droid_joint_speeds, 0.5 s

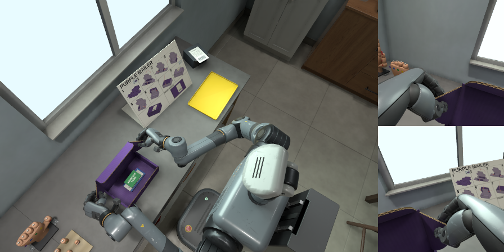R joints 20 32 -55 116 -19 -71 124, 560 -15 177, 49 54 -69, 79 -61 8, 0, tips 17 38 123, 24 53 124, 6 52 124, -13 51 120. L joints -9 14 -2 125 11 -56 61, 558 269 176, 49 -53 -69, -78 -62 -8, 0, tips 17 -39 122, 24 -54 124, 6 -52 124, -13 -54 120. Torso joints 685. Camera 189 248 1232, 19 -40 -90, -83 -55 6

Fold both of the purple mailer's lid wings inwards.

[-0.01, -0.05, -0.03, -0.01, -0.07, -0.07, 0.04, 1.00, 0.000, 0.000, 0.000, -0.002, -0.001, -0.001, 0.000, 0.002, 0.001, 0.000, 0.000, 0.000, -0.04, -0.03, -0.06, 0.02, -0.14, 0.02, 0.10, 1.00, 0.000, 0.000, 0.000, 0.000, 0.002, 0.001, 0.000, 0.000, 0.000, 0.000, 0.000, 0.000, 0.000]
